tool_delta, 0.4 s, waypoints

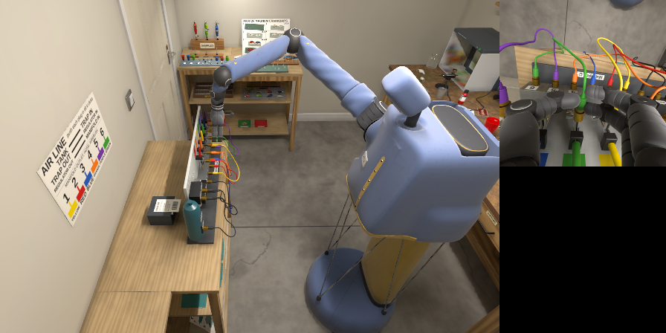R -177 1045 1323, -9 99 -9, 12 -8 -99, 5, tips 0 -16 158, 15 12 160, -15 12 160. Base. Camera 2076, 0 69 73, 100 0 0

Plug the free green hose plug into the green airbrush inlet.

R499501500500500500517t500492501i500510500m500508500 B500500500
